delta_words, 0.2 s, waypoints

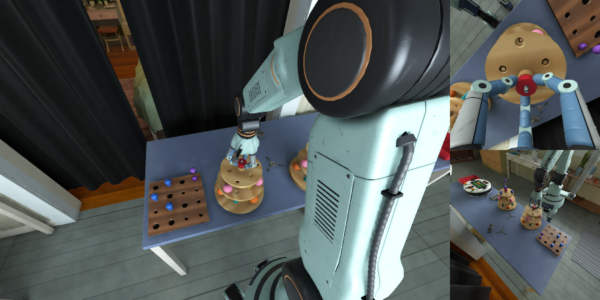R 66 534 421, -1 100 1, -57 -1 82, 28, tips 0 -21 146, 21 11 146, -18 11 146. Base. Camera 745, 0 74 67, 100 0 0

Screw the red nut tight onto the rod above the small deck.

R left 1 down 1 cw 26 close 15t501514494i479490489m519490490 B500500500
